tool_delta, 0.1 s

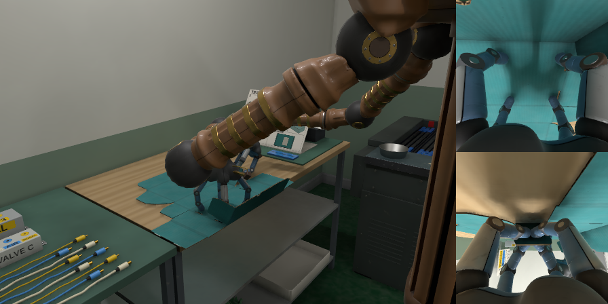R 16 599 1458, -48 69 -54, 21 -51 -84, 9, tips 0 -17 167, 13 -3 167, 0 12 165, -15 1 168. L -27 621 1203, 0 100 0, 11 0 -99, 133, tips 0 75 179, 76 0 178, 0 -78 178, -74 0 178. Base. Camera 642, 0 33 94, 100 1 0

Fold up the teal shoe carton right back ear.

R498499499501501499497t500501500i499502498m501497498r502500499 L501502513499500500485t500490499i488500500m500515500r512500500 B500500500
